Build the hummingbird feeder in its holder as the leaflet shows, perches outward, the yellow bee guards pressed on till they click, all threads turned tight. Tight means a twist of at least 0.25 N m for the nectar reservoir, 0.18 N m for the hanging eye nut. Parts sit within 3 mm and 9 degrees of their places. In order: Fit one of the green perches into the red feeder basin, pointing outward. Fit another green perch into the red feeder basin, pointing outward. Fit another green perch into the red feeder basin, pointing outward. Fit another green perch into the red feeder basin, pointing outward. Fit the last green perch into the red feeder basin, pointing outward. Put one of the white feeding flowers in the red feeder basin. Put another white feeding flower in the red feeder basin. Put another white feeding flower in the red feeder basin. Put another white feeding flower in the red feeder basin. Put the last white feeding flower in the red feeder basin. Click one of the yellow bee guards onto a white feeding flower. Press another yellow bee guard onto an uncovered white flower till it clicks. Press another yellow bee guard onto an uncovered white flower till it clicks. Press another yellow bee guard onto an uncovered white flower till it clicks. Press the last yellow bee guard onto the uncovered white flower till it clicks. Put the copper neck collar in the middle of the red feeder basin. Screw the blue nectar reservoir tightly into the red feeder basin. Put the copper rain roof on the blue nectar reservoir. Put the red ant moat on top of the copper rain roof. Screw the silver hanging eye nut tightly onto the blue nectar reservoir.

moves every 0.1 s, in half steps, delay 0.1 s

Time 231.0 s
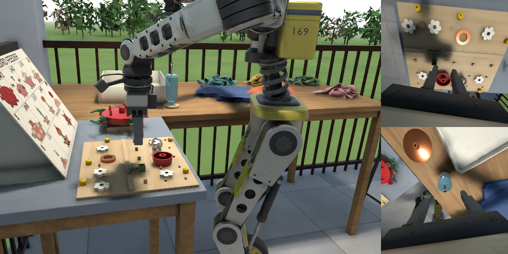C519 R482536580500600500510500600076e533473629 L471577425500600500485500599032e523496382

L504544481499492498500
L499528496
hold
hold
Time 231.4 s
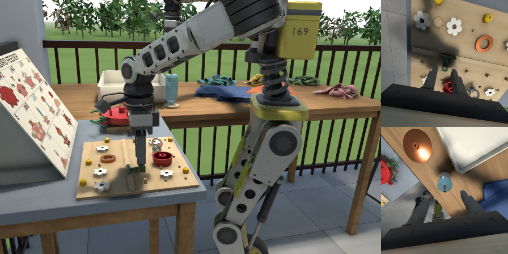C519 R481536580500600500510500600076e533473629 L473586419501600500475500597032e525498382

hold
L501512502500498500500
L501524502
L500530500500498500500
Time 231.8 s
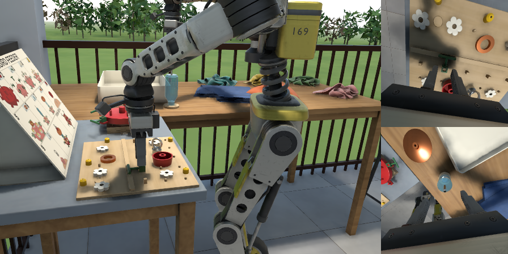C519 R481536580500600500510500600076e533473629 L473588420501600500475500597032e524498382

L498526501
L501514502500498500500
hold
L500500500
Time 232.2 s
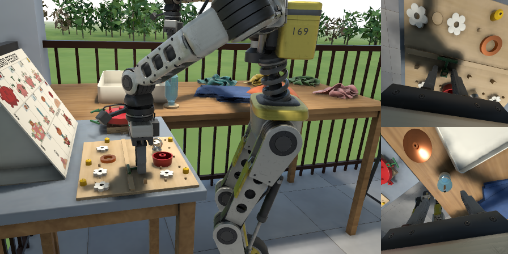C519 R481536580500600500510500600076e533473629 L473592420501600500473500596032e522499383

L500500500498500501468
hold
L500500500500500500500
hold
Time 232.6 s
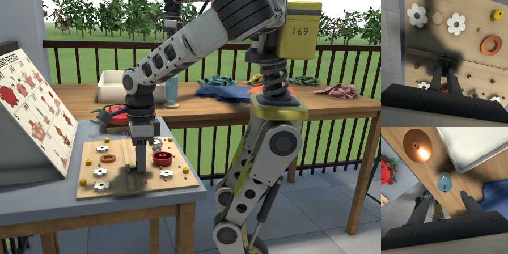C519 R481536580500600500510500600076e533473629 L473592420500600499473501596015e522499383

hold
hold
L500478500
L499454503500502500500
L499438513500512500500
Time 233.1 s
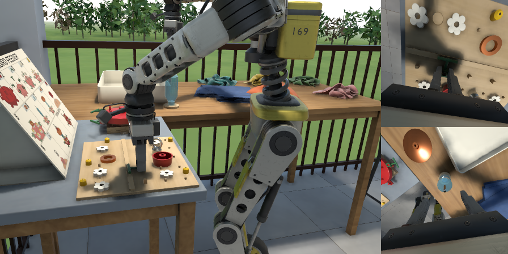C519 R481536580500600500510500600076e533473629 L473590420500600500473501596015e523499383

L498436526500526500500
L495454544500544500500
Re499500498 L492476560500560500500e459488515
L492488575500572500500e443488523
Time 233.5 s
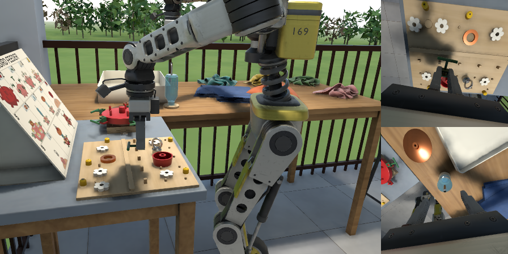C519 R482536580500600500510500600076e533473629 L472578425500600500492500600015e524497382

L492490582500578500500e435490533
L492492586502584499500
L492492586502586499500
L492492586500586500500
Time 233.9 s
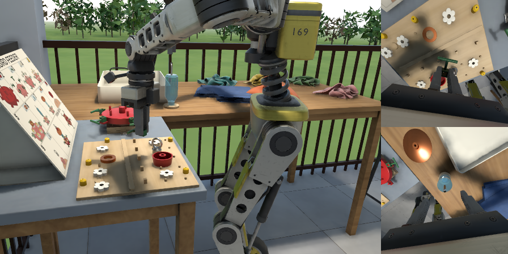C519 R481536580500600500510500600076e534473629 L470576442500600500548500588015e510495388

L491492588500586500500
L491490588502586499500e434486560
L492492586502586499500
L491492588501586502500
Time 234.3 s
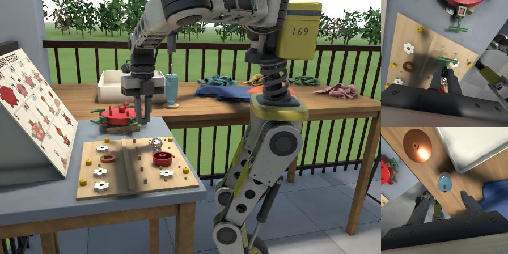C519 R481536580500600500510500600076e533472629 L468574461501600500592500540015e496493400

L491492588500586500500
L491490588500586500500
L492490586500586500500
L492492586503586501500e464494576
